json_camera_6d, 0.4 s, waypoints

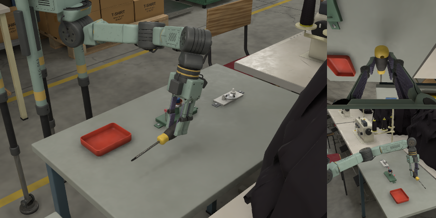R 35 48 1176, -20 93 30, 70 35 -62, 31. Base. Camera 725, -2 -86 -50
{"arm": {"position": [0.035, 0.048, 1.176], "rotation": [0.688, -0.085, 0.721, 0.697, 0.353, -0.624], "gripper": 0.031}, "base": [0.000, 0.000, 0.000]}

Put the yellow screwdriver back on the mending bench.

{"arm": {"position": [0.038, 0.105, 1.197], "rotation": [0.637, -0.029, 0.770, 0.733, 0.330, -0.594], "gripper": 0.000}, "base": [0.000, 0.000, 0.000]}
